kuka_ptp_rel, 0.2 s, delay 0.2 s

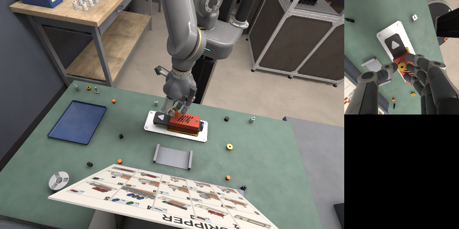R joints 38 35 57 133 -64 44 -119, 431 90 131, 0 0 -100, -98 21 0, 21, tips 0 -22 176, 30 16 177, 0 22 179, -30 16 177. Torso joints 863. Base. Camera 817 231 641, -56 -22 -80, -47 88 9

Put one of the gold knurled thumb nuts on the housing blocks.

PTP_REL {A1 -0.68, A2 0.50, A3 -0.89, A4 0.02, A5 -0.81, A6 -0.55, A7 0.64}
GRIP(5.9)
